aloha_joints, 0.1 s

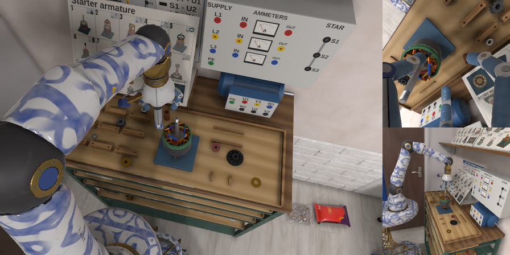R joints -28 15 -36 101 10 67 -26, 479 -11 189, -1 0 -100, 96 27 0, 70, tips 0 -42 146, 37 22 147, -38 22 147. Torso joints 506. Base. Camera 120 -158 797, 48 7 -87, 22 -97 4
[-0.496, 0.265, -0.624, 1.759, 0.169, 1.177, -0.449, 0.49, 0.000, -0.042, 0.146, 0.037, 0.022, 0.147, -0.038, 0.022, 0.147, 0.506, 0.000, 0.000, 0.000]

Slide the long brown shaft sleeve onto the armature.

[-0.487, 0.440, -0.623, 1.653, 0.284, 1.145, -0.481, 0.35, 0.000, -0.030, 0.147, 0.027, 0.016, 0.147, -0.028, 0.016, 0.147, 0.506, 0.000, 0.000, 0.000]
